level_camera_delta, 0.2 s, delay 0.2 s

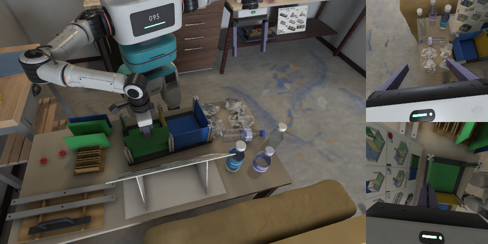R -139 669 461, 0 100 0, -32 0 95, 3. L 296 507 800, 12 90 -42, -96 0 -28, 128. Base. Camera 1616, 1 79 62, 100 -1 0

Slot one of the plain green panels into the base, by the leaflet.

R500554500500500500497 B500500500
